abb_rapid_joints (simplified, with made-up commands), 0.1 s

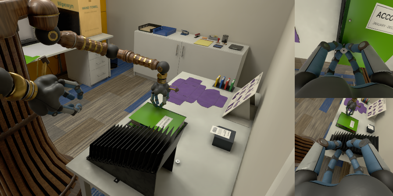R joints 80 105 -87 131 -40 39 -115, 534 -142 469, 14 78 -61, 86 -40 -31, 28, tips 0 -23 178, 24 1 179, 0 24 179, -23 0 179. L joints 68 66 -87 85 66 -91 151, 682 531 93, 0 0 -100, 71 -70 0, 21, tips 0 20 178, 20 0 178, 0 -20 178, -20 0 179. Torso joints 350. Base. Camera 988 -654 896, -27 81 -53, 93 35 6
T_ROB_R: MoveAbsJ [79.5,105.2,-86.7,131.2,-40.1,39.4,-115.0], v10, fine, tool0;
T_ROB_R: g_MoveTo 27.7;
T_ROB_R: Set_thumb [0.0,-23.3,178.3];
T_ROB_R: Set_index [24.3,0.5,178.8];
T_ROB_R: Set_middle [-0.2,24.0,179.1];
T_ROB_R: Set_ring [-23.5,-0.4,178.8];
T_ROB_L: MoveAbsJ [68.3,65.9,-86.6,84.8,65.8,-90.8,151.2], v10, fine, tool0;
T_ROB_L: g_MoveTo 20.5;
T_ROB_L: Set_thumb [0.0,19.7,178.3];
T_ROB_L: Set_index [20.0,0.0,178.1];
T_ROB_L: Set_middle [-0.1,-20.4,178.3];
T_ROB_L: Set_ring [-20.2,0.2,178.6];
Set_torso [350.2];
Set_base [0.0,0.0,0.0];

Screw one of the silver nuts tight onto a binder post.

T_ROB_R: MoveAbsJ [79.6,105.2,-86.6,131.2,-40.1,39.4,-115.0], v10, fine, tool0;
T_ROB_R: g_MoveTo 27.6;
T_ROB_R: Set_thumb [0.0,-23.2,178.3];
T_ROB_R: Set_index [24.3,0.6,178.8];
T_ROB_R: Set_middle [-0.3,24.5,179.7];
T_ROB_R: Set_ring [-23.6,-0.4,178.8];
T_ROB_L: MoveAbsJ [67.2,65.8,-86.3,83.4,65.5,-90.4,150.8], v80, fine, tool0;
T_ROB_L: g_MoveTo 5.6;
T_ROB_L: Set_thumb [0.0,14.3,175.8];
T_ROB_L: Set_index [13.8,0.0,175.0];
T_ROB_L: Set_middle [-0.1,-12.0,174.2];
T_ROB_L: Set_ring [-11.6,0.1,174.4];
Set_base [0.0,-0.1,0.0];
